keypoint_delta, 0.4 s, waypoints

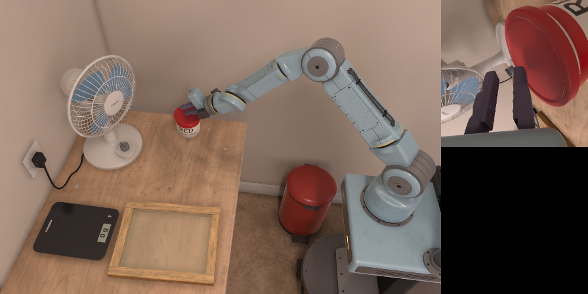R -113 958 928, -85 50 17, 49 87 -9, 18. Base. Camera 1945, 0 78 63, 100 0 0

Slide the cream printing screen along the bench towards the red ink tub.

R497492341500500500500500500 B500500500
